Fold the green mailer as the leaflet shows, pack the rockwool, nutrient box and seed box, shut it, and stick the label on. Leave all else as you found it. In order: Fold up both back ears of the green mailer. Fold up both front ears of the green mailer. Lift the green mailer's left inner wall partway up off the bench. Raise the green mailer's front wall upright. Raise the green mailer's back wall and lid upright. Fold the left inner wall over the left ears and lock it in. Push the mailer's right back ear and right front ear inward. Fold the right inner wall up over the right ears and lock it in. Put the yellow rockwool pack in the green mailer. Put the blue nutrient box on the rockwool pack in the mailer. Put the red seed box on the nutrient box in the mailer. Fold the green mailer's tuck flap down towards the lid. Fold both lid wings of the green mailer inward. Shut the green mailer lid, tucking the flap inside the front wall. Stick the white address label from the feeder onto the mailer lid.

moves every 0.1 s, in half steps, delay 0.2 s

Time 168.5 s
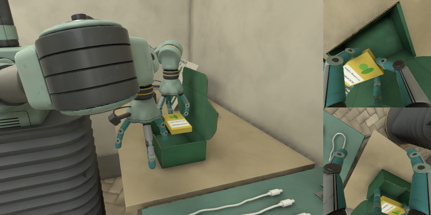C521 R486577375500600500471500596142t500418647i571541647m429541647e479510305 L507578437500600500475500597053t500505645i543476646m458476646e459522489

L496496501
hold
Lt500497499
hold
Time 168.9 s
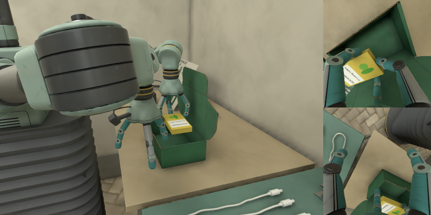C521 R486577375500600500471500596142t500418647i571541647m429541647e479510305 L506578437500600500475500597053t500505645i543476646m458476646e459522489

hold
L497522502
L497550502
L497580502
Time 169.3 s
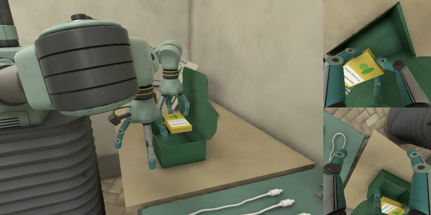C521 R486577375500600500471500596142t500418647i571541647m429541647e479510305 L506578437500600500475500597053t500506646i543476646m457477646e459522489

L497592502
L497592502
L496586501
L496570501
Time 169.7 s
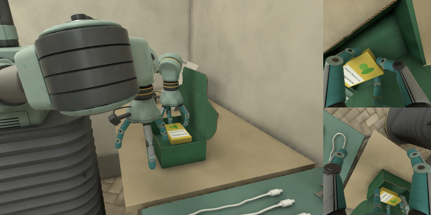C521 R486577375500600500471500596142t500418647i571541647m429541647e479510305 L506593437500600500475500597053t500506646i543476646m457477646e459532489

L497558500
L498542501
L498532501
L497518502
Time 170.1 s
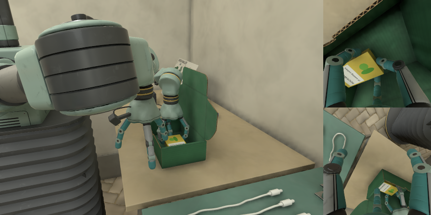C521 R486577375500600500471500596142t500418647i571541647m429541647e479510305 L506604437500600500475500597053t500506646i543476646m457477646e458540489

hold
L496500501
hold
hold
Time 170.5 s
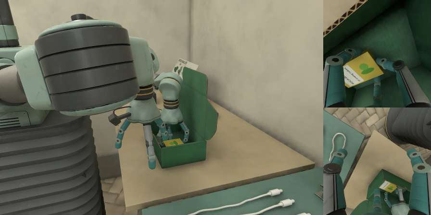C521 R486577375500600500471500596142t500418647i571541647m429541647e479510305 L506607437500600500475500597053t500506646i543476646m457477646e458541489

Lt500498499i495502500m505502500
Lt500501500i500500501m500500501
Lt500502500i501499500m499499500
Lt500503500i502499500m498499500
Lt500504500i503498500m497498500
Lt500512501i507496500m494496500
Lt500526501i513492500m487492500
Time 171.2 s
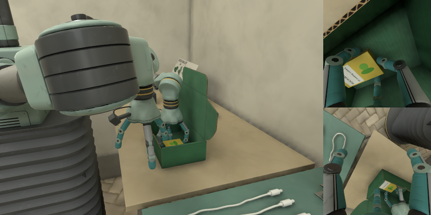C521 R486577375500600500471500596142t500418647i571541647m429541647e479510305 L506607437500600500475500597058t500508646i545474647m455476647e458541489

Lt500540501i518489500m482489500
Lt500534501i517489500m482489500
Lt500526499i510494499m491494499
Li501499499m499498499
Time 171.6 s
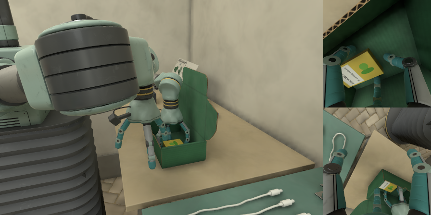C521 R486577375500600500471500596142t500418647i571541647m429541647e479510305 L506606437500600500475500597104t500541648i561465647m440466647e458541489

Li496502499m504502499
Li495503500m505503500
Li495503500m505503500
Li495503500m505503500
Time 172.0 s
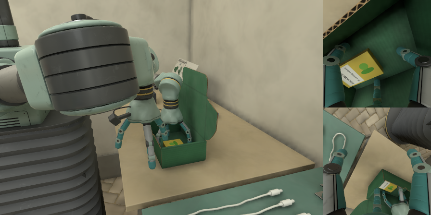C521 R486577375500600500471500596142t500418647i571541647m429541647e479510305 L506606437500600500475500597121t500559647i564463646m437464647e458541489

Li494504500m506503500
Li494504500m506503500
Li494504500m506503500
Li495503500
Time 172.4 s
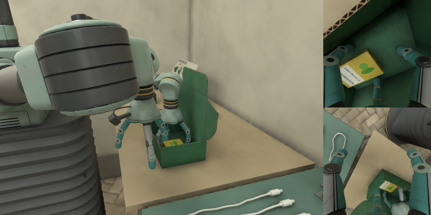C521 R486577375500600500471500596142t500418647i571541647m429541647e479510305 L506606437500600500475500597110t500559646i557467646m444468647e458541489

Lm503502500
hold
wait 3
L498482501
L498454501
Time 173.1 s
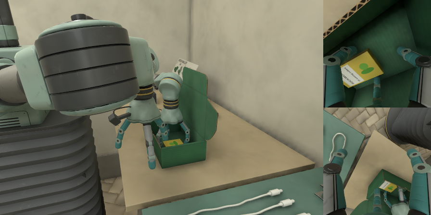C521 R486577375500600500471500596142t500418647i571541647m429541647e479510305 L506606437500600500475500597103t500559646i552470646m449470647e458541489

L498422501
L496396501
L488382507
L474374518498498501500
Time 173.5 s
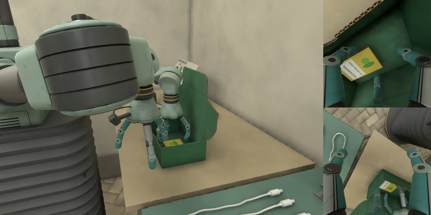C521 R486577375500600500471500596142t500418647i571541647m429541647e479510305 L506597437500600500475500597103t500559646i552470646m449470647e459535489

L451392541
L422430569
L399466591500498500500
L387488603
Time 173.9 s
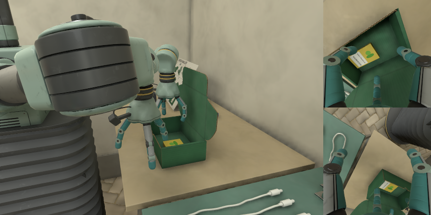C521 R486577374500600500471500596142t500418647i571541647m429541647e479510305 L500578442500600500474500597103t500559646i552470646m449470647e456523498

L386494604
L385496602
L385496602500498503500
L385496602
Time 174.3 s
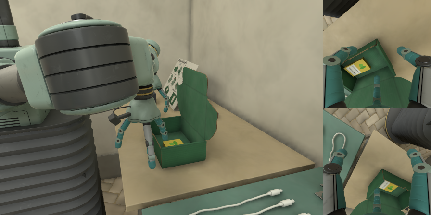C521 R486577375500600500471500596142t500418647i571541647m429541647e479510305 L481577460501600500473500596103t500559646i552470646m449470647e442523518

L391496600
L397496593501498502500
L409496581
L420496570
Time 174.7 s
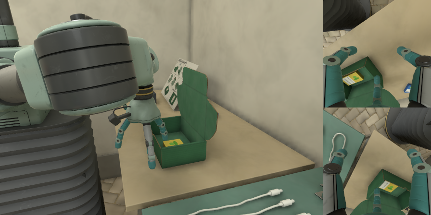C521 R486577375500600500471500596142t500418647i571541647m429541647e479510305 L463577477500600499472501596103t500559646i552470646m449470647e424524535

L441496551
L465498530
L486498511500500500500
hold
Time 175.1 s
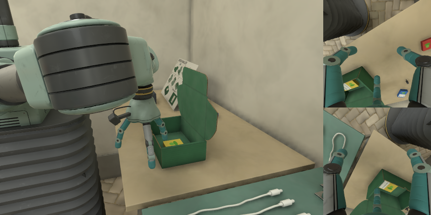C521 R485576375500600500471500596142t500418647i571541647m429541647e479510305 L452576487500600500471500596103t500559646i552470646m449470647e410524542

hold
hold
hold
hold
B500502494
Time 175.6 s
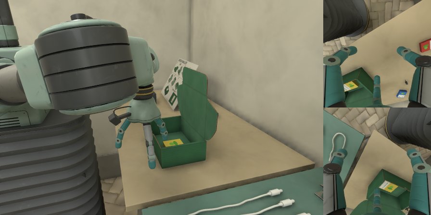C521 R486577375500600500471500596142t500418647i571541647m429541647e479510305 L452577487500600500471500596103t500559646i552470646m449470647e409524543

B500505483
B500509469
B499513457
B499516447
B500519437
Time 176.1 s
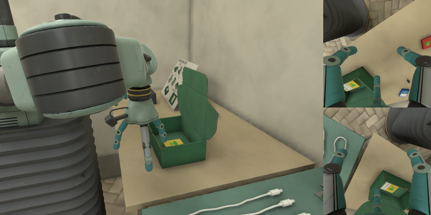C521 R483577371500600500477500597142t500418647i571541647m429541647e470510301 L456577485500600500477500597103t500559646i552470646m449470647e419524543

B500522429
B500524423
B500524419
B500525417
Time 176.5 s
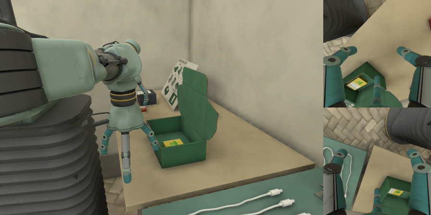C521 R473577360500600500495500600142t500418647i571541647m429541646e447510294 L467576477500600500495500600103t500559646i552470646m449470647e442524541

B500525417
B500524420
B500522424
B500521431
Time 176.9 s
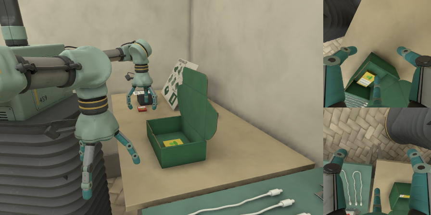C521 R458577350500600500518500598142t500418647i571541647m429541647e417510291 L479577465500600500518500598103t500559646i552470646m449470647e470524532

B500519439
B500516449
B500512460
B500508472
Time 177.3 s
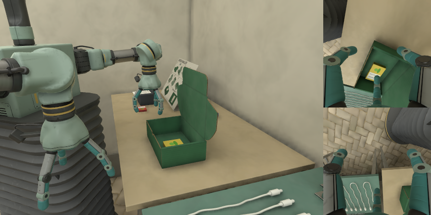C521 R444577344500600500536500593142t500418647i571541647m429541647e394510293 L487577453500600500536500593103t500559646i552470646m449470647e489524521

B500504485
hold
hold
hold
